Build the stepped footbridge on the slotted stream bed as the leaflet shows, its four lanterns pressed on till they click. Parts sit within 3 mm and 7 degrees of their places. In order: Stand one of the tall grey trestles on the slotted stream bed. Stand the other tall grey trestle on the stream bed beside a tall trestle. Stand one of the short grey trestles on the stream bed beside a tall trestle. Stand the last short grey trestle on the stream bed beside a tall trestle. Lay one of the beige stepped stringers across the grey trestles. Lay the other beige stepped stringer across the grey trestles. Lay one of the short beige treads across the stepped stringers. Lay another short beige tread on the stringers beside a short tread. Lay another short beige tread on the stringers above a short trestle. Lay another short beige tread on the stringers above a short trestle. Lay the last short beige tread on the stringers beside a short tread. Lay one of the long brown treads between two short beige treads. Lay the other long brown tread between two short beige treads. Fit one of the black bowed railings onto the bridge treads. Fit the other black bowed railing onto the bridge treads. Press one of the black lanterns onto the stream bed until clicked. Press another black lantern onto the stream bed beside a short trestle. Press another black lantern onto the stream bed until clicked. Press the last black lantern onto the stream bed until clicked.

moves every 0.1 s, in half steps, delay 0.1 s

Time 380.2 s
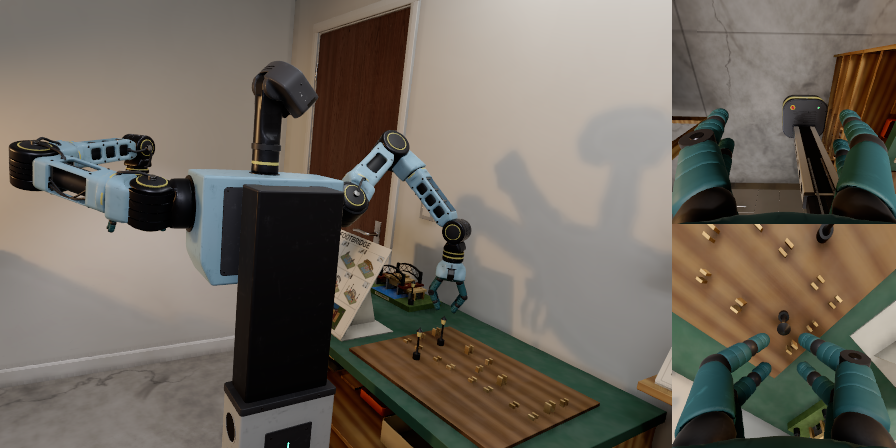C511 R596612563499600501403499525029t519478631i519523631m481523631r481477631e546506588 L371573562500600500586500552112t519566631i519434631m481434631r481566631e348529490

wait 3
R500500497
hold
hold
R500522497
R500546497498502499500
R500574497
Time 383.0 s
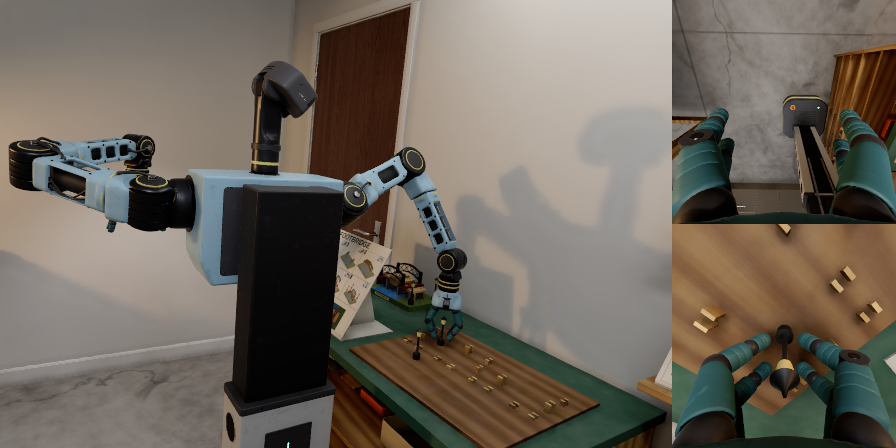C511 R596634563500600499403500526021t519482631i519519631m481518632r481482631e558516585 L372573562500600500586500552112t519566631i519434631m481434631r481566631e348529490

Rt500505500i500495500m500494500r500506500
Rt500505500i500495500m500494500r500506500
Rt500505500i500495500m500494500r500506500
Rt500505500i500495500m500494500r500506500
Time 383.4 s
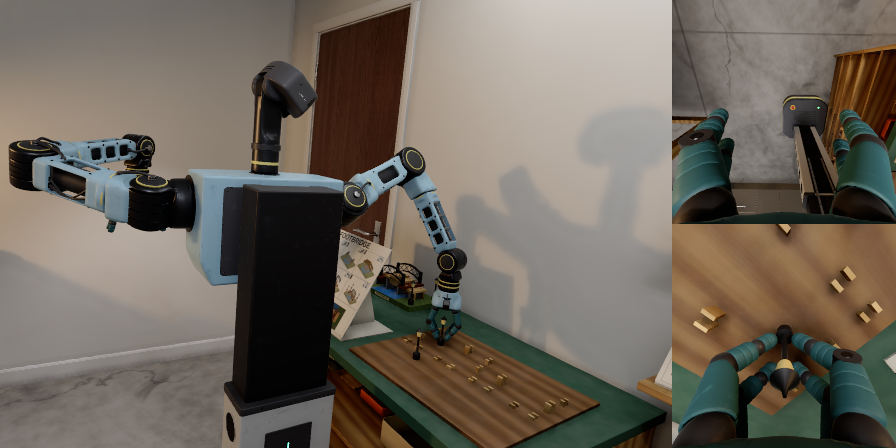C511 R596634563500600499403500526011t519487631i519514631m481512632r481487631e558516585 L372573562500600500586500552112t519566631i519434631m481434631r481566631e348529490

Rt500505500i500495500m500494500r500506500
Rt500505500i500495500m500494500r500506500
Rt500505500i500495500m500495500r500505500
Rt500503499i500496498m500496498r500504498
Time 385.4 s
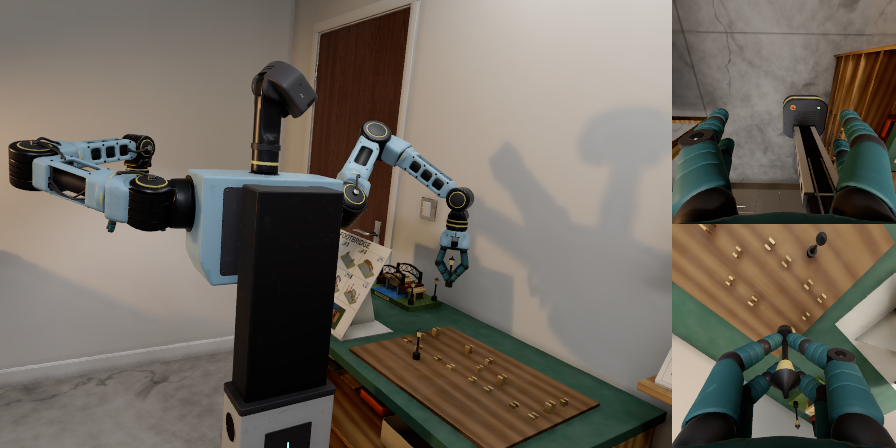C511 R596583563501600500403501526002t519492631i519510631m481505631r481494630e531499589 L371573562500600500586500552112t519566631i519434631m481434631r481566631e348529490

R500384497
R500404497
R500432497
R502456497
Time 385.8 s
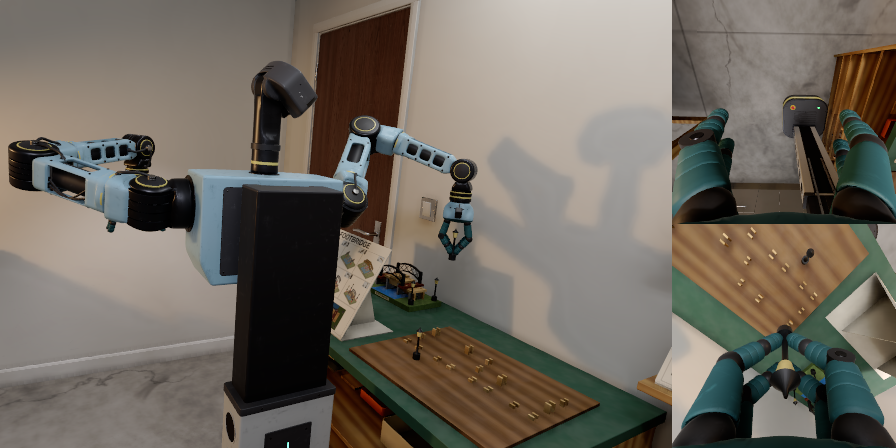C511 R596567563501600500403501526002t519492631i519510631m481505631r481494630e526496588 L371573562500600500586500552112t519566631i519434631m481434631r481566631e348529490

R502476497
hold
R501494498
R500498497
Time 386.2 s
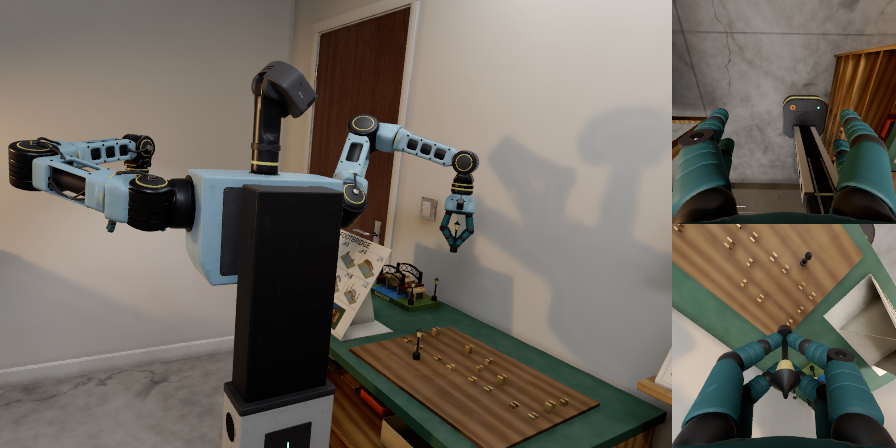C511 R596564563500600499403500526002t519492631i519510631m481505631r481494630e525496588 L371573562500600500586500552112t519566631i519434631m481434631r481566631e348529490

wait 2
B502500500
B507501500
B515503500
B524505500
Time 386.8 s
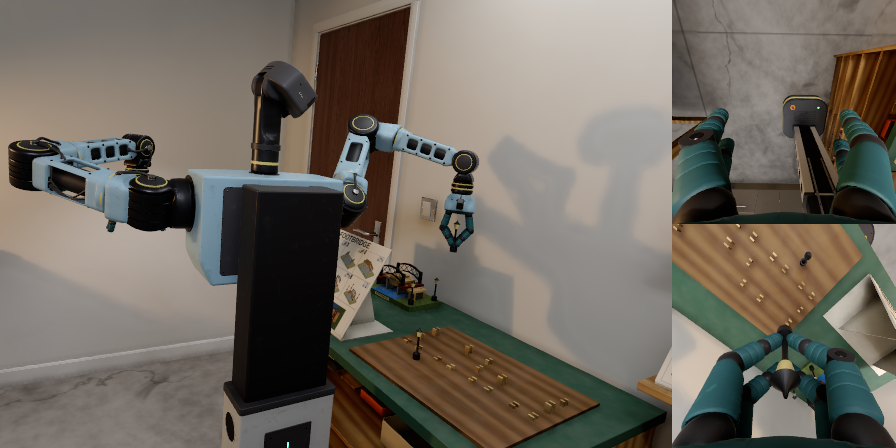C511 R596564564500600500403500526002t519492631i519510631m481505631r481494630e523496590 L371573563500600500586500552112t519566631i519434631m481434631r481566631e346529492

B532507500
B539508500
B545509500
B550510500
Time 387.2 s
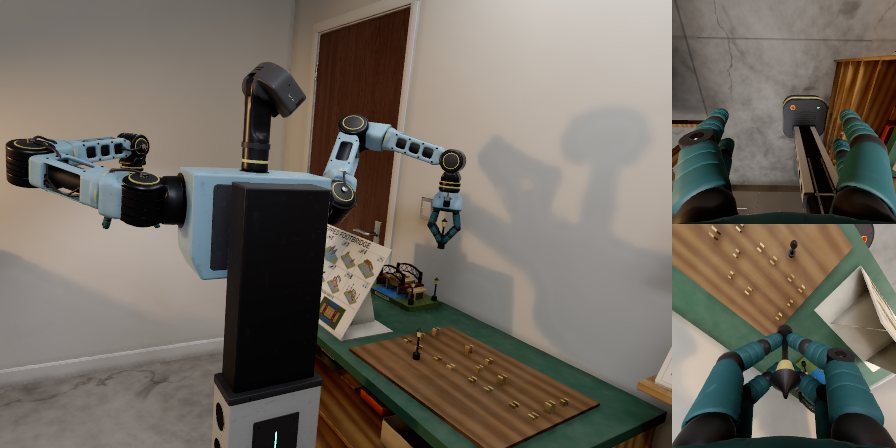C511 R586564574500600500403500526002t519492631i519510631m481505631r481494630e513496601 L361573573500600500586500552112t519566631i519434631m481434631r481566631e336529503

B555511500
B558511500
B561512500
B562512500
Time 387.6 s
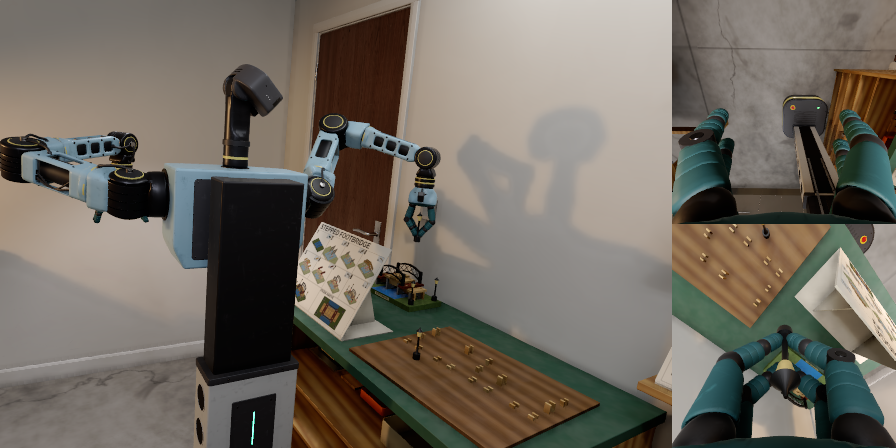C511 R570564592500600500403500526002t519492631i519510631m481505631r481494630e497496619 L345573590500600500586500552112t519566631i519434631m481434631r481566631e320529521

B562512500
B560512500
B557512500
B554511500
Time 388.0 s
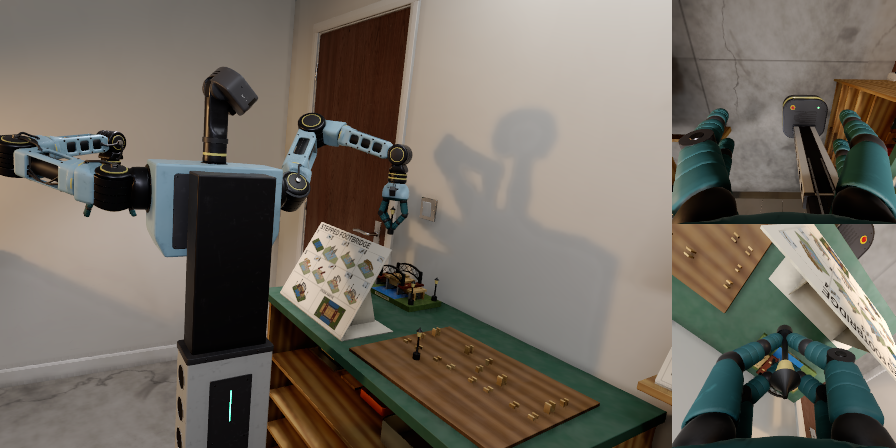C511 R550564613500600499403500526002t519492631i519510631m481505631r481494630e480496638 L326574612500600500586500552112t519566631i519434631m481434631r481566631e302529540

B549510500
B544509500
B537507500
B531506500
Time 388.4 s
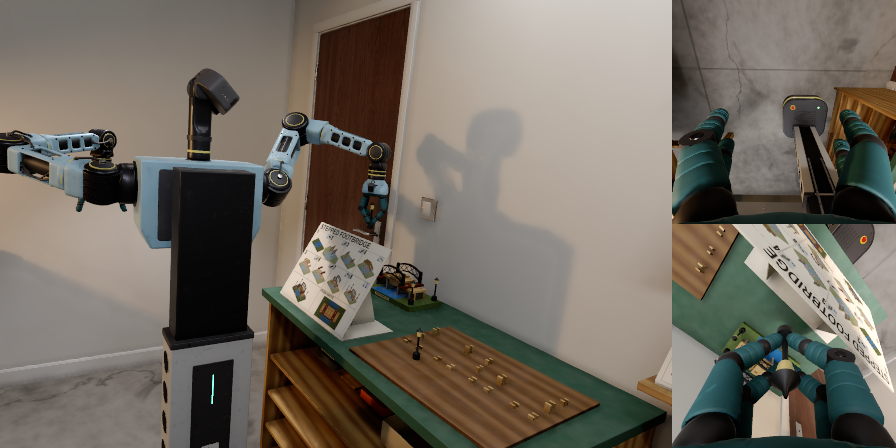C511 R539564626500600499403500526002t519492631i519510631m481505631r481494630e467496652 L314574625500600500586500552112t519566631i519434631m481434631r481566631e290529553

B523504500
B514503500
hold
hold
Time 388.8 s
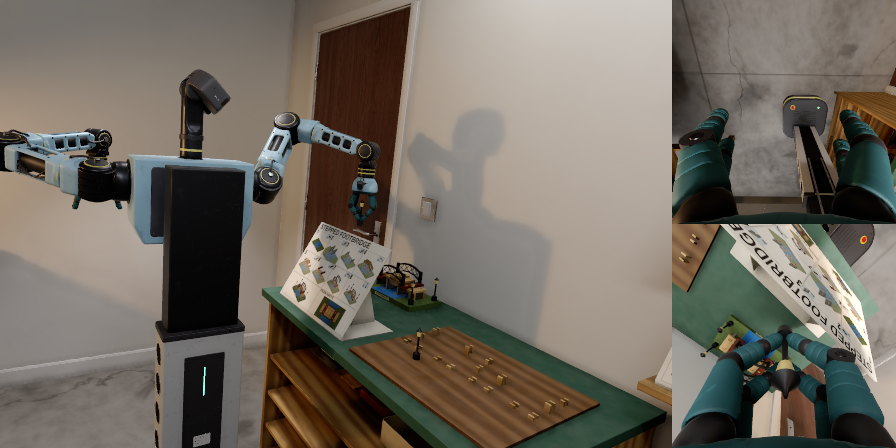C511 R533564632500600499403500526002t519492631i519510631m481505631r481494630e463496657 L308574631500600500586500552112t519566631i519434631m481434631r481566631e285529558

hold
hold
hold
hold
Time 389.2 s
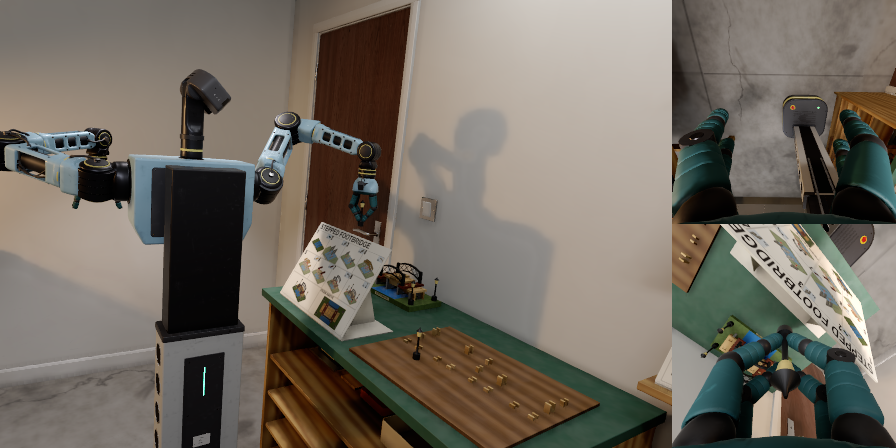C511 R534564632500600500403500526002t519492631i519510631m481505631r481494630e463496657 L309573630500600500586500552112t519566631i519434631m481434631r481566631e285529558

hold
hold
hold
R503510510500492500500
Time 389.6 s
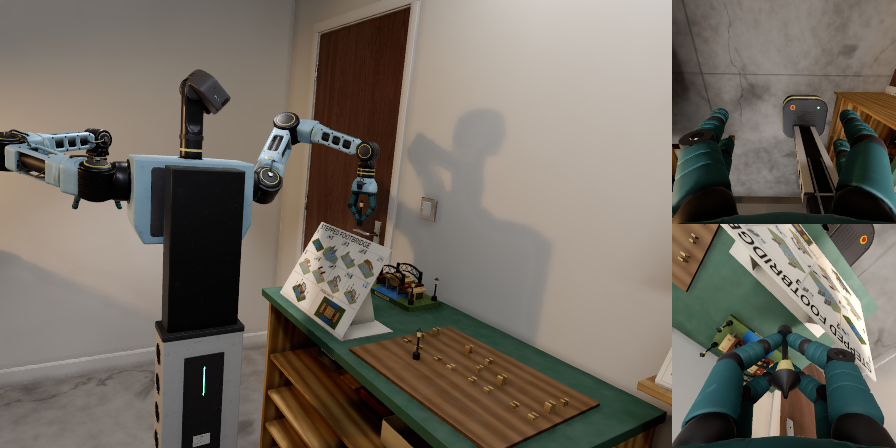C511 R533564632500600500403500526002t519492631i519510631m481505631r481494630e463496657 L309573630500600500586500552112t519566631i519434631m481434631r481566631e285529558

R504524525500482500500
R506540543500470500500
R510552554500462500500
R512560563500456500500
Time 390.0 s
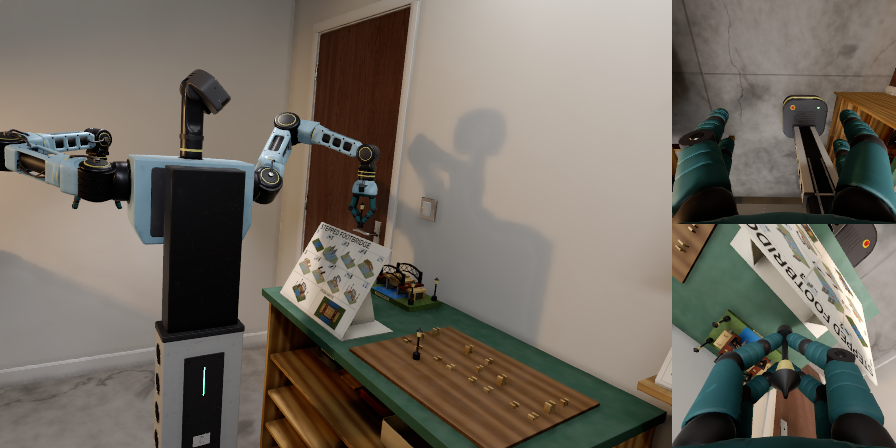C511 R534569638500600499401500513002t519492631i519510631m481505631r481494630e463497657 L309573631500600500586500552112t519566631i519434631m481434631r481566631e285529558

R514564567503452500500
R513566568503452500500
R513566568503450500500
R511566570501452498500
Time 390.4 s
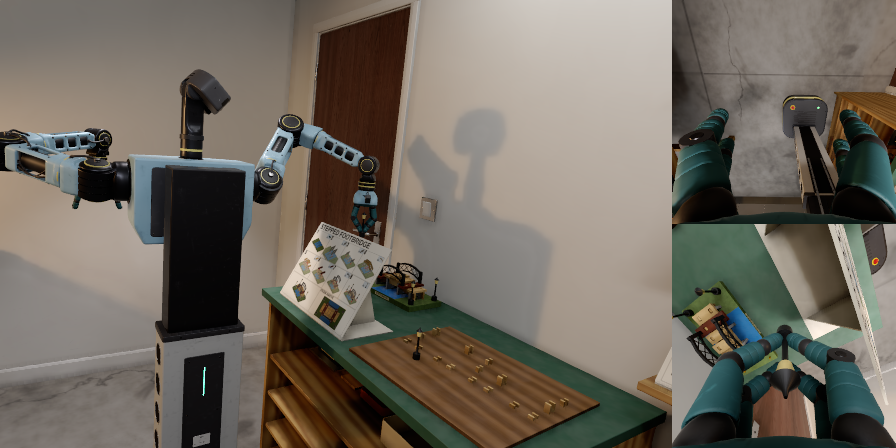C511 R536578647500600499401500489002t519492631i519510631m481505631r481494630e466498658 L309573631500600500586500552112t519566631i519434631m481434631r481566631e285529558

R511564570501450498500
R511566570501452498500
R513564568501452498500 L500500497
R513566568503452500500
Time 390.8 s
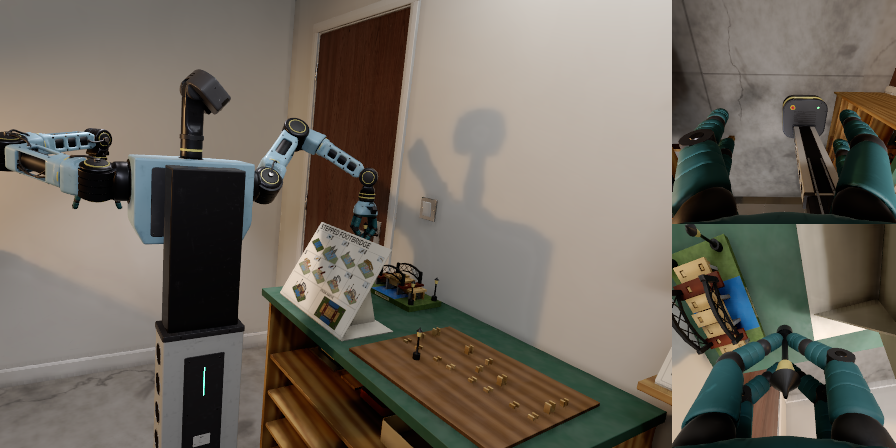C511 R538589659500600499407500463002t519492631i519510631m481505631r481494630e470502660 L309573631500600500586500552112t519566631i519434631m481434631r481566631e285529558

R513566568502452501500
R513566568502450501500
R513564568501450498500
R513564568501450498500
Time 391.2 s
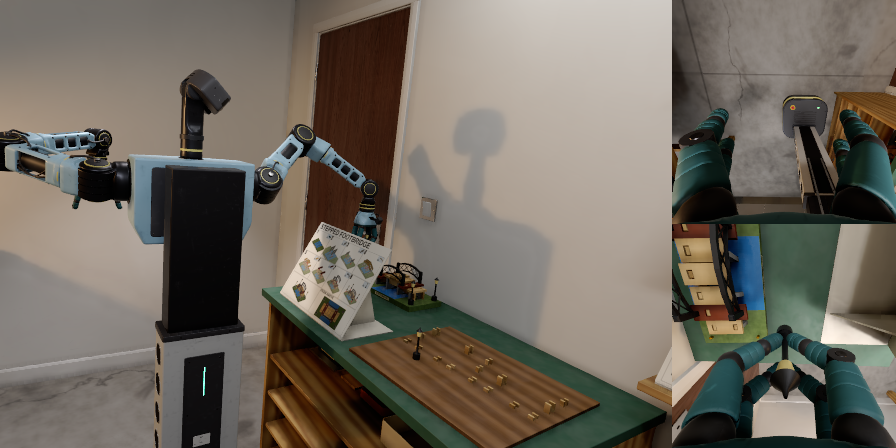C511 R540600671499600499421499439002t519492631i519510631m481505631r481494630e476508662 L309573631500600500586500552112t519566631i519434631m481434631r481566631e285529558

R513564568501452498500
R510568564503454500500
R510570559503458500500
R508570543503468500500
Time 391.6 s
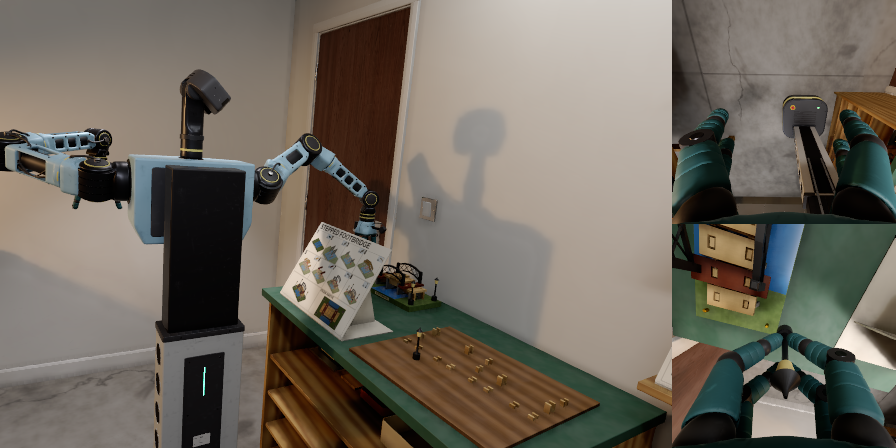C511 R542611682500600499440499420002t519492631i519510631m481505631r481494630e482516663 L309573631500600500586500552112t519566631i519434631m481434631r481566631e285529558

R506566529503478500500
R505554514
R502542504501494498500
R500528500
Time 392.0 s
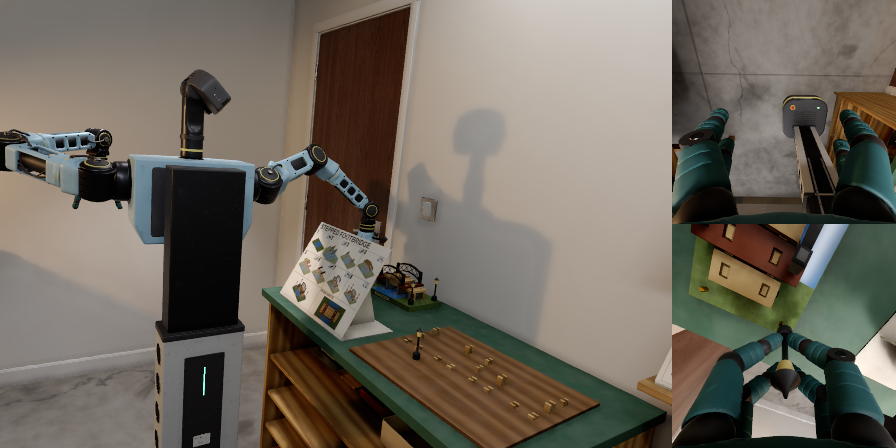C511 R543622687500600500450499413002t519492631i519510631m481505631r481494630e486523664 L309573631500600500586500552112t519566631i519434631m481434631r481566631e285529558

R500520497
hold
R500506497
hold
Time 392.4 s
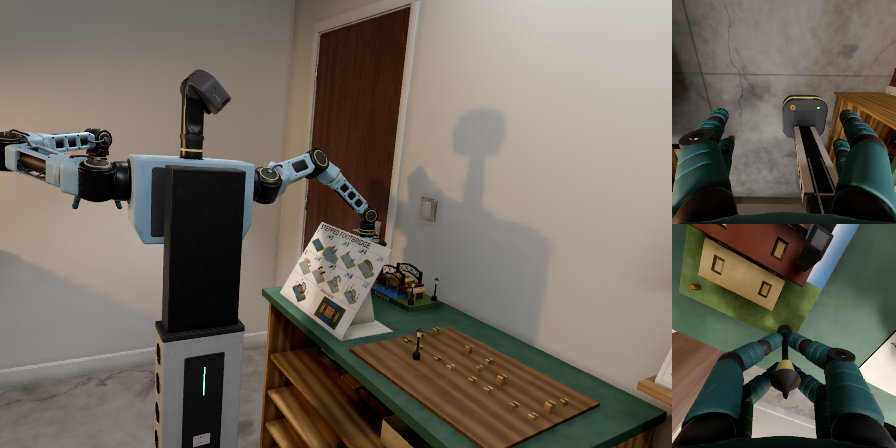C511 R543625687500600500451500413002t519492631i519510631m481505631r481494630e487524664 L309573631500600500586500552112t519566631i519434631m481434631r481566631e285529558

hold
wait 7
R500502497
R501506498
R501510498
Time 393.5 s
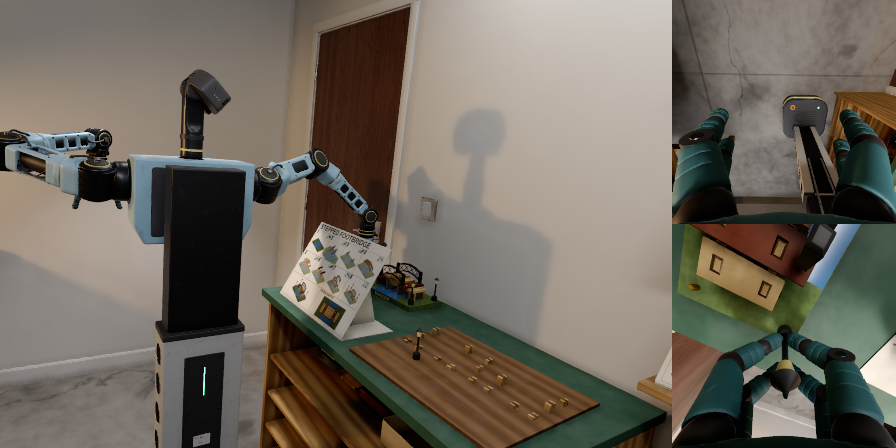C511 R543626687500600500451500413002t519492631i519510631m481505631r481494630e487525664 L309573631500600500586500552112t519566631i519434631m481434631r481566631e285529558

R500512500
R498514499
R498514499
R500514497
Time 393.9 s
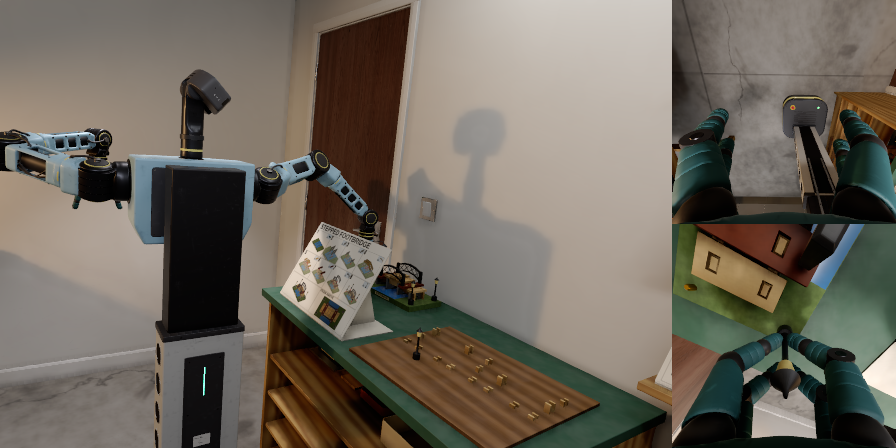C511 R543629688500600500451500413002t519492631i519510631m481505631r481494630e488527664 L309573631500600500586500552112t519566631i519434631m481434631r481566631e285529558

R500514497
R500514497
R500514497
R500516497
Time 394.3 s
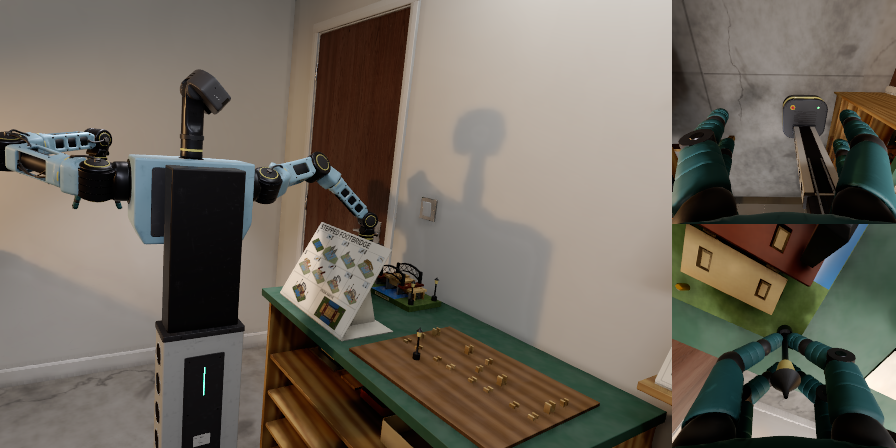C511 R543630688501600500451500413002t519492631i519510631m481505631r481494630e488528664 L309573630500600500586500552112t519566631i519434631m481434631r481566631e285529558

R500520497
R501524498
hold
R504504501500500500500
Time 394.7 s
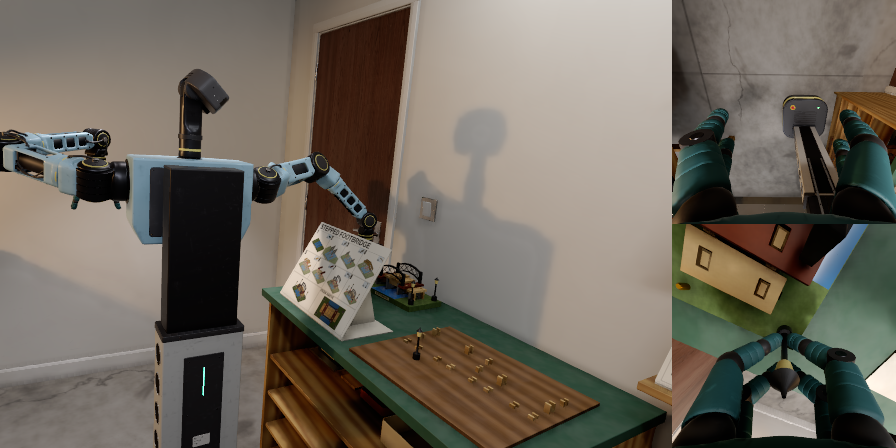C511 R543631688502600500451501413002t519491631i519510631m481505631r481494630e488529664 L308574630500600500586500552112t519566631i519434631m481434631r481566631e285529558

R501502498500500503500
hold
R501502498
hold
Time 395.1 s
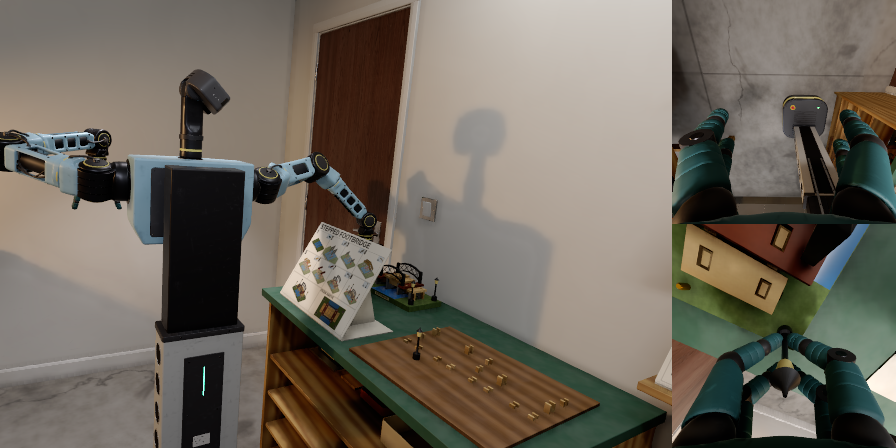C511 R543631688502600499451500413002t519492631i519510631m481505631r481494630e488528664 L309574631500600500586500552112t519566631i519434631m481434631r481566631e285529558

hold
R500498497500500503500
R501494496499502504500
hold
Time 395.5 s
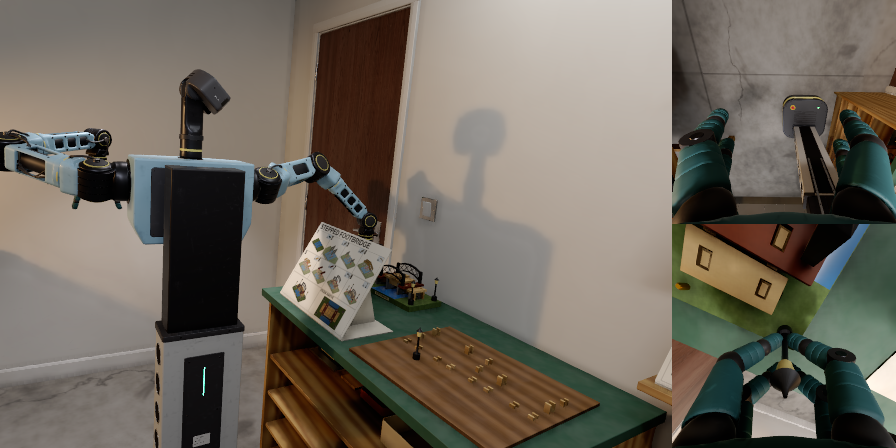C511 R543631688501600499451500413002t519492631i519510631m481505631r481494630e488528664 L309573631500600500586500552112t519566631i519434631m481434631r481566631e285529558

hold
hold
R498494496
hold
hold
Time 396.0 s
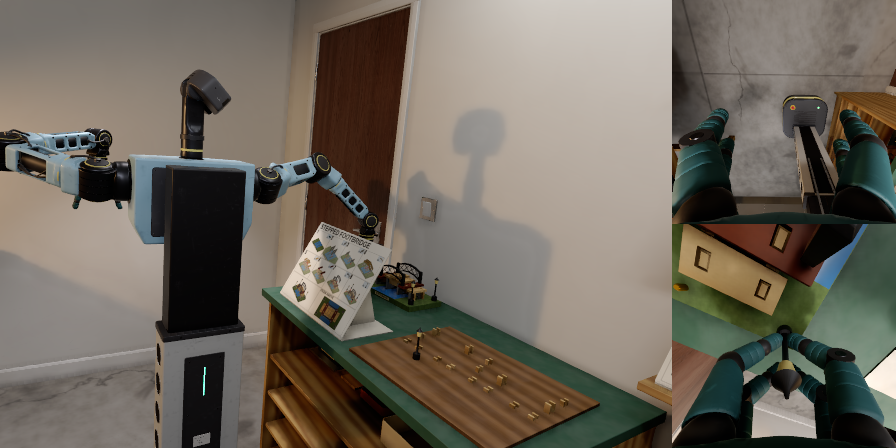C511 R543630688499600499451499413002t519492631i519510631m481505631r481494630e488528664 L309573631500600500586500552112t519566631i519434631m481434631r481566631e285529558

R500498497
hold
hold
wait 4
Rm500485492r500514492
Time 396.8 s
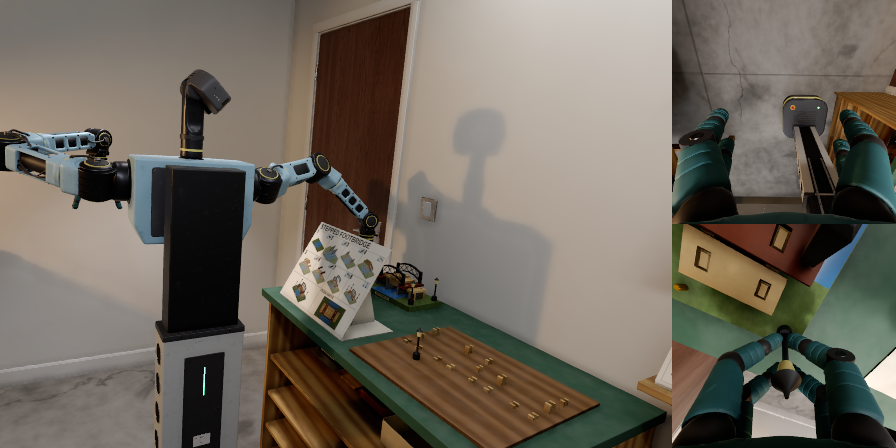C511 R543630688500600499451499413002t518492631i519510631m481505631r481494630e489528664 L309573631500600500586500552112t519566631i519434631m481434631r481566631e285529558

Rt500511495m500487492r500513493
Rt500504497i500491495m500495495r500505496
Rt500493500i500504499m500510500r500490500
Rt500487500i500512500m500519501r500482501
Rt500486501i500514501r500482502
Ri500510501r500488501
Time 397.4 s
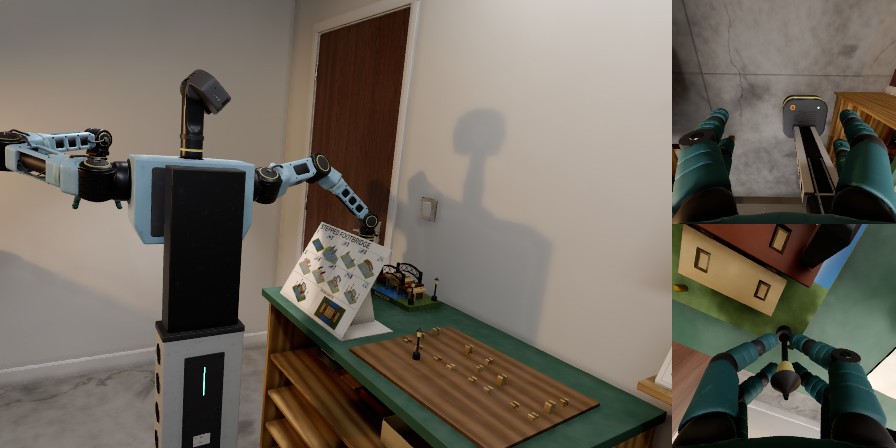C511 R544630688500600499451499413025t518479631i519520631m481521631r481479631e489528664 L309573631500600500586500552112t519566631i519434631m481434631r481566631e285529558

Rt500497500m500505500r500495500
Ri500501500m500501500r500499500
R500492497
R500470497
R501440496
